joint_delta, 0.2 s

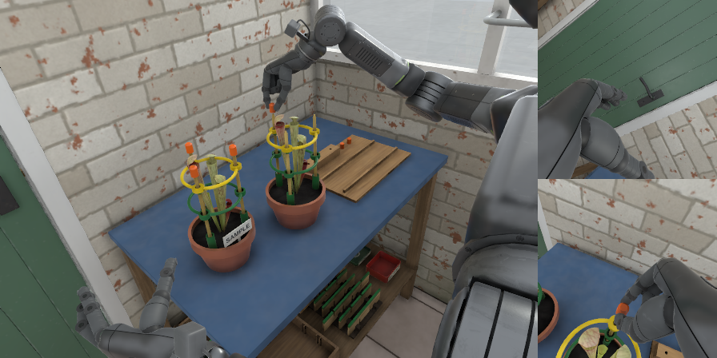R joints 73 43 -38 93 62 -86 48, 586 -229 329, 5 38 -92, 99 -11 1, 4, tips 15 33 124, 16 59 125, 7 45 63, -10 43 56, -22 42 51. L joints 0 6 25 140 31 -50 84, 448 305 304, 81 -57 8, -58 -81 10, 96, tips 15 12 123, 21 -106 124, 4 -106 125, -13 -107 122, -28 -104 102. Torso joints 267. Base. Camera 73 434 679, 53 -63 -56, -80 -59 -9

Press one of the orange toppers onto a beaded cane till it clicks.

R489501498503497506501496t501509497i501492497m500500500r500500500l501500500 B500500500
